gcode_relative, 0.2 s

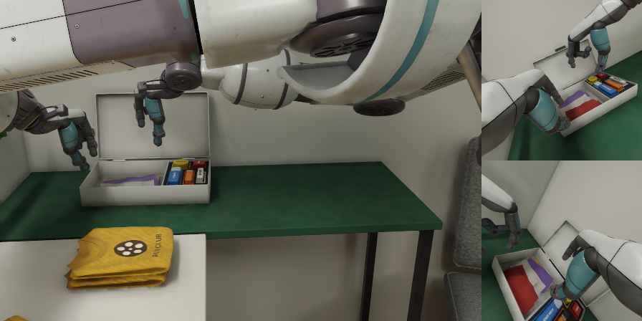R 791 207 182, 27 3 -96, 95 16 28, 48, tips 21 11 153, 21 105 155, 9 55 92. L 761 369 143, 12 -34 -93, -83 49 -28, 20, tips 21 -30 154, 22 -87 155, 9 -54 93. Base. Camera -345 500 519, 84 -41 -35, -44 -90 -1

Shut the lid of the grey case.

T1 G91 G1 X8.3 Y-3.5 Z12.7 A-4.0 B-0.8 C5.3 S56.1
T1 M100 (thumb) 0.0 -1.8 0.0
T1 M100 (index) -0.1 1.2 0.0
T2 G91 G1 X-14.4 Y4.1 Z2.1 A0.1 B-1.3 C0.6 S20.6
